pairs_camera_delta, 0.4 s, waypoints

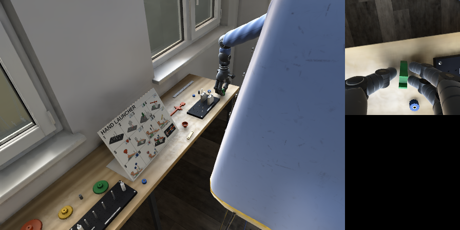R 354 -169 1644, 8 78 62, -73 47 -50, 22, tips 0 -23 177, 15 22 178, -15 22 178. Base. Camera 1701, -8 -78 -62

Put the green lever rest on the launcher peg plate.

position x=+0 y=+0 z=+0 rotation rx=+0.1 ry=+0.0 rz=+0.0 grip=-15 thumb thumb_x=+0 thumb_y=+8 thumb_z=+0 index index_x=+0 index_y=-8 index_z=+0 middle middle_x=+0 middle_y=-8 middle_z=+0 | base forward=+0 left=+0 turn_left=+0.0
